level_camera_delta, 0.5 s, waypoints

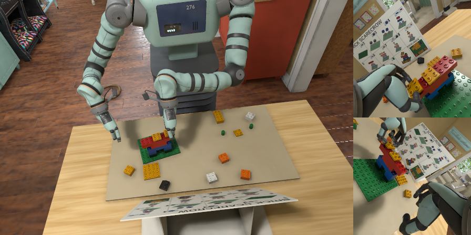R -291 700 543, 0 100 0, 50 0 -87, 28, tips 13 11 91, 13 67 91, 5 37 62. L -85 694 540, -14 99 8, -28 -12 95, 16, tips 14 -19 91, 14 -59 91, 5 -38 54. Base. Camera 1594, -6 75 66, 100 8 0

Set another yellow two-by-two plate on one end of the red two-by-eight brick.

R500499500500502500501t500501500i500500500m500500499 L502505500501498498485t500496499i501504499m500500500 B501500500
